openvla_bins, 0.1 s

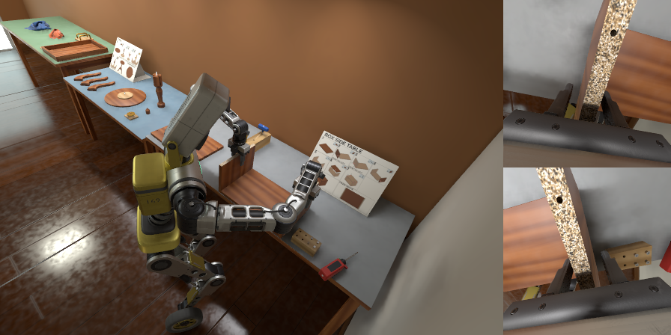R 230 160 1199, -10 74 67, 75 49 -44, 50. L -74 -36 1376, -9 74 66, 76 49 -44, 50. Base. Camera 1780, 9 -74 -66

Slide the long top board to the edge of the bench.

128 125 125 128 128 128 116 128 126 126 128 128 128 116 128 128 128
